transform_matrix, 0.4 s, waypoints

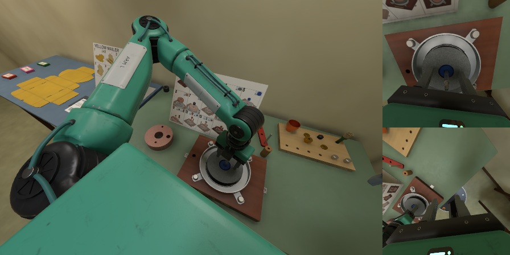R 369 -232 301, 0 0 -100, -49 -87 0, 44. L 377 50 97, -1 0 -100, -17 -98 0, 64. Base. Camera 119 42 549, 54 36 -76, 56 -83 0
right matrix: 0.869 -0.494 0.003 0.369 -0.494 -0.869 0.004 -0.232 0.000 -0.005 -1.000 0.301; gripper: 0.044
left matrix: 0.985 -0.174 -0.007 0.377 -0.174 -0.985 0.003 0.050 -0.008 -0.001 -1.000 0.097; gripper: 0.064
base: 0.000 0.000 0.000

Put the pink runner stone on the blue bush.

right matrix: 0.869 -0.494 -0.001 0.368 -0.494 -0.869 0.001 -0.231 -0.001 0.000 -1.000 0.301
left matrix: 0.959 -0.284 -0.010 0.443 -0.284 -0.959 0.004 0.100 -0.011 -0.001 -1.000 0.114
